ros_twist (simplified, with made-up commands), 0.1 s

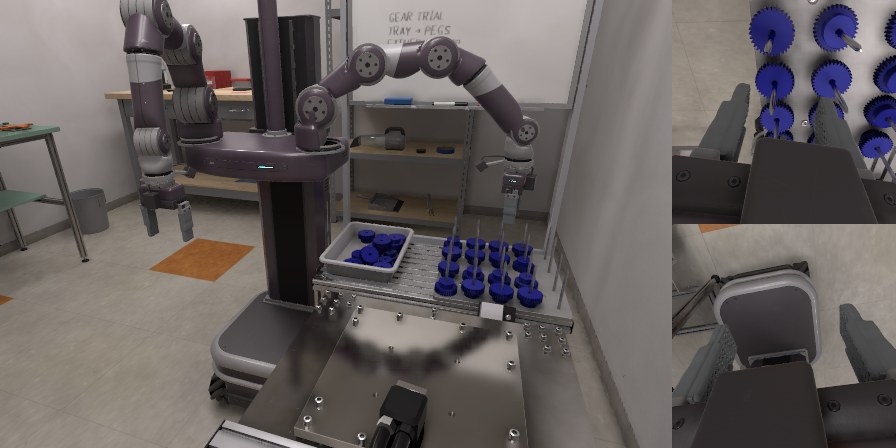R 332 -106 131, 0 0 -100, 0 -100 0, 94. L -41 688 123, 0 3 -100, 98 -21 -1, 59. Base. Camera 1045 582 524, -87 -31 -39, -33 94 -2

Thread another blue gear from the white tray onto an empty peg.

right_twist: {linear: {x: 0.000, y: 0.000, z: 0.000}, angular: {x: 0.00, y: 0.00, z: 0.00}}
right_gripper: {position: 0.094}
left_twist: {linear: {x: 0.070, y: -0.220, z: 0.005}, angular: {x: 0.01, y: 0.02, z: 0.36}}
left_gripper: {position: 0.059}
cmd_vel: {linear: {x: 0.000, y: 0.000}, angular: {z: 0.00}}
